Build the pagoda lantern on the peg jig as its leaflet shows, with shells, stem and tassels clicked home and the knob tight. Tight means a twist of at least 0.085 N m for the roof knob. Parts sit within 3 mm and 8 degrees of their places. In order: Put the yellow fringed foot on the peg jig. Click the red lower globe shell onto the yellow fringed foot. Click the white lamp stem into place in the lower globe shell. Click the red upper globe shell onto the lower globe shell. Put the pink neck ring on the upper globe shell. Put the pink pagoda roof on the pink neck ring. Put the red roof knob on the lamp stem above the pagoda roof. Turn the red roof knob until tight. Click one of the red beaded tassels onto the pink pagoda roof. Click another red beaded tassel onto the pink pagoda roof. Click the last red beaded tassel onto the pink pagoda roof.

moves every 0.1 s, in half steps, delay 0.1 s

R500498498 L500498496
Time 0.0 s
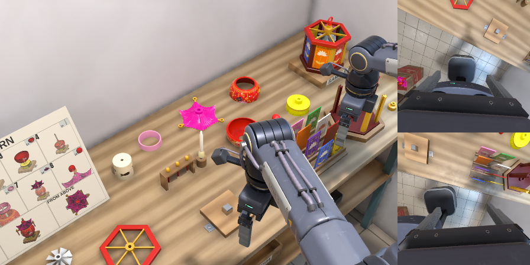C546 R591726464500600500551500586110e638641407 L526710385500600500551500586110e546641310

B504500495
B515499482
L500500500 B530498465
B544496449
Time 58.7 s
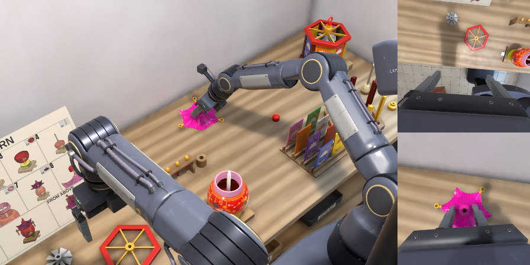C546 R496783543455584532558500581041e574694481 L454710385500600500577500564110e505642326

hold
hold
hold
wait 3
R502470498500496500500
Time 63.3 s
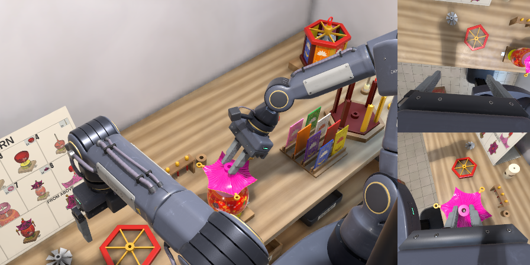C546 R515741445450583476457500590025e612653457 L454710385500600500577500564110e505642326

R502508498
R502510500
R500510500
R500510500
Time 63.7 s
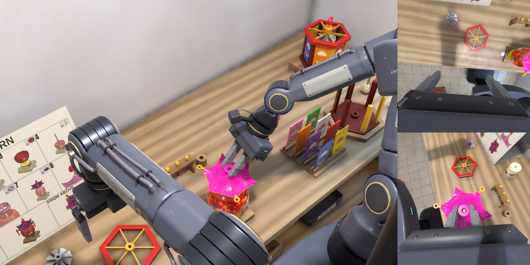C546 R515743444450583476457500590025e612654458 L454710385500600500577500564110e505642326

R502508498
R502510498
R502510498
R502510498
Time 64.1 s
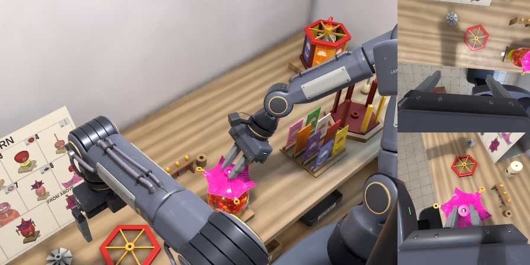C546 R515745445450583476457500590025e611654459 L454710385500600500577500564110e505642326

R502508500
R502506500
R502504498
hold
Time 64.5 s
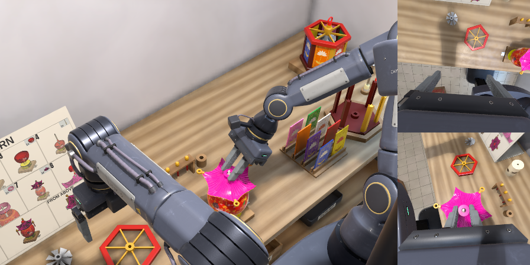C546 R515747445450583476457500590025e610655460 L454710385500600500577500564110e505642326

hold
R500500498500500500517
hold
hold
R502500498
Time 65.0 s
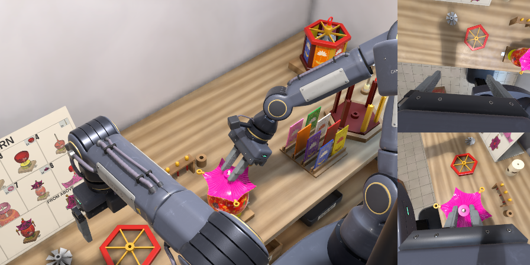C546 R515747445450584476457500590033e609655460 L454710385500600500577500564110e505642327

hold
hold
R502486500
R502462500500498498500
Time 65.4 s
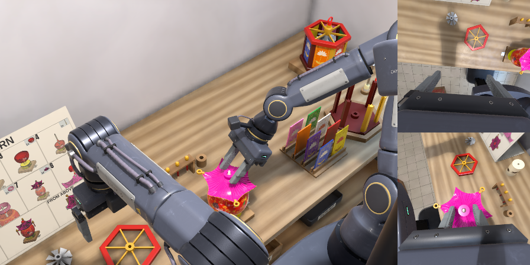C546 R515747444450583476457500590042e610655460 L454710385500600500577500564110e505642326

R510450515502494496503
R524458541505490492500
R535478568505484490500
R543500585507480489500
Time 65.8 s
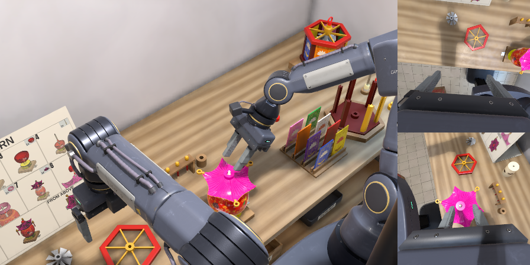C546 R518739450455586476452500588045e614653457 L454710385500600500577500564110e505642326

R548518596507480487495e513528533
R550528596509480487500
R549532594509480487500
R549534594511480487505
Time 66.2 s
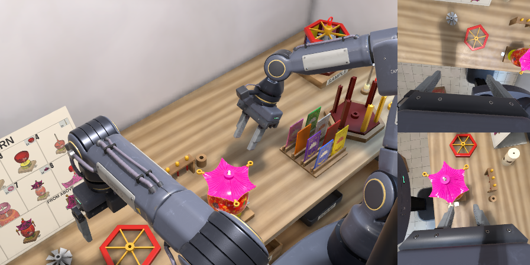C546 R528743470466591474439500580045e617658463 L454710386500600500577500564110e505642326

R549536594511480487500
R549538594511480487500
R549538594511480489500
R547538593513480489500
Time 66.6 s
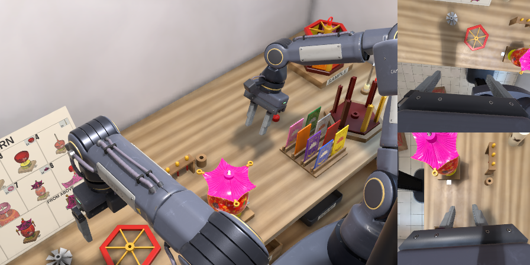C546 R538750490478595477428501570040e616665470 L455710385500600500577500564110e505642326

R547540593513480489500
R547542593513478489500
R545542591515480492500
R545544593515480492500
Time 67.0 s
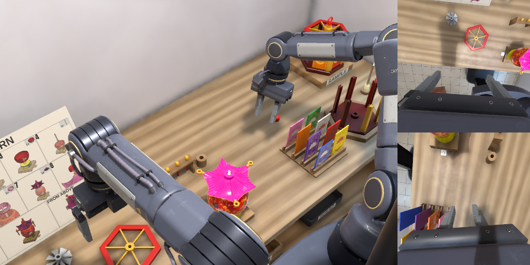C546 R547759509488598483419501558040e614672476 L455710386500600500577500564110e505642326

R545546591515480492500
R541550589515480492500
R539556585515480494500e493554529
R536560578515480494500e493556527
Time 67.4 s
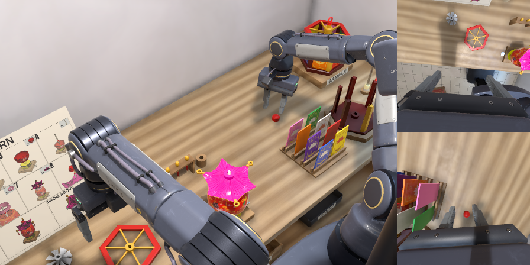C546 R556769528496600491411501546040e612681482 L455709386500600500577500564110e505642326

R528560561515482495500
R515548534512488497500
R506532515508494499500
hold
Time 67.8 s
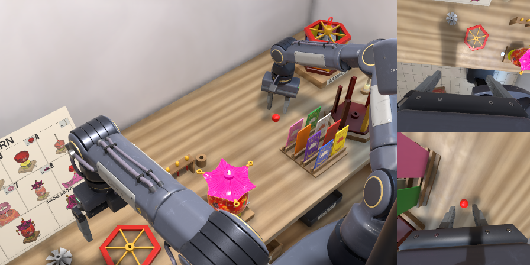C546 R561781539500600499406500535040e611691487 L455710386500600500577500564110e505642326

R500502500
hold
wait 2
R500520498500498500500
R500540500
